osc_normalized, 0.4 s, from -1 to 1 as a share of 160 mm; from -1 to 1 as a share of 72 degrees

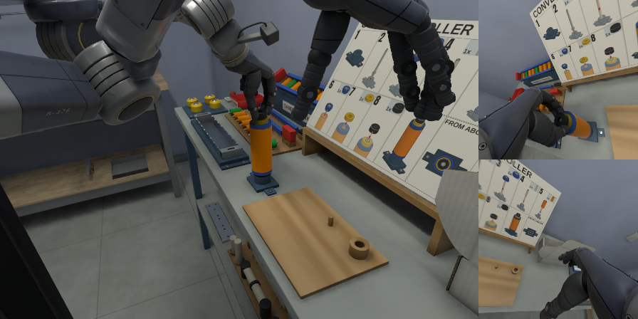R 491 -57 307, 0 0 -100, 100 0 0, 96, tips 15 -12 123, 21 106 124, 4 106 125, -13 107 122, -28 104 102. L 402 273 192, 0 0 -100, -61 -80 0, 22, tips 16 -29 124, 24 -65 125, 8 -66 126, -10 -40 60, -21 -40 54. Base. Camera 379 -351 412, -4 88 -48, 100 1 -7

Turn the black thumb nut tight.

[0.000, 0.000, 0.000, 0.000, 0.000, 0.000, -1.00, 0.000, 0.000, 0.000, 0.000, 0.000, 0.000, 0.000, 0.000, 0.000, 0.000, 0.000, 0.000, 0.000, 0.000, 0.000, -0.003, -0.002, 0.006, 0.002, 0.004, -0.205, 0.86, 0.000, 0.000, 0.000, 0.000, 0.000, 0.000, 0.000, 0.000, 0.000, 0.001, -0.001, -0.010, -0.003, -0.005, -0.007, 0.000, 0.000, 0.000]
